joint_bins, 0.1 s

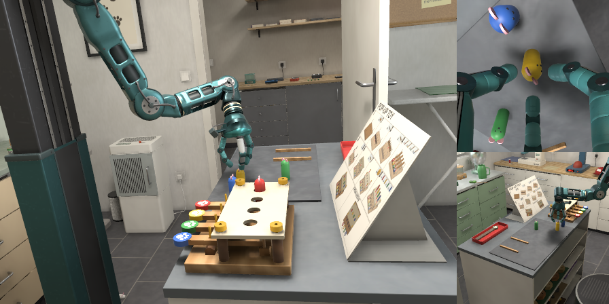R joints -37 14 85 -41 -106 -85, 415 162 97, 0 0 -100, -38 92 -1, 41, tips 0 -29 153, 25 14 152, -25 15 153. Torso joints 827. Base. Camera 612 -959 466, -19 94 -28, 98 17 -10

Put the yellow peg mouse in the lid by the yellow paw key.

128 128 120 129 133 133 72 128 128 128 128 128 128 128 128 128 128 128 128 128
